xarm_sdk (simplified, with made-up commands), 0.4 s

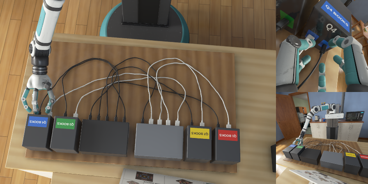R 733 -406 61, 87 0 -49, -15 -95 -27, 61, tips 0 -38 146, 36 -12 146, 23 31 146, -23 31 146, -37 -12 146. Base. Camera 1075 31 1412, -31 -2 -95, -7 100 0
arm.set_servo_cartesian([733.2, -406.0, 60.6, -151.8, -55.9, -33.0])
arm.set_gripper_position(328)
arm.move_thumb(0.0, -38.3, 146.2)
arm.move_index(35.8, -11.7, 146.2)
arm.move_middle(22.8, 31.2, 146.5)
arm.move_ring(-22.6, 31.4, 146.4)
arm.move_little(-36.9, -11.9, 146.4)
base.move(0.0, 0.0, 0.0)

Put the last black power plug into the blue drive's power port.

arm.set_servo_cartesian([713.1, -405.3, 69.4, -151.8, -55.8, -33.0])
arm.set_gripper_position(326)
arm.move_thumb(0.0, -38.1, 146.1)
arm.move_index(36.2, -11.4, 146.1)
arm.move_middle(22.8, 31.2, 146.4)
arm.move_ring(-22.6, 30.4, 146.4)
arm.move_little(-35.9, -12.0, 146.4)
base.move(-0.1, 0.0, 0.0)
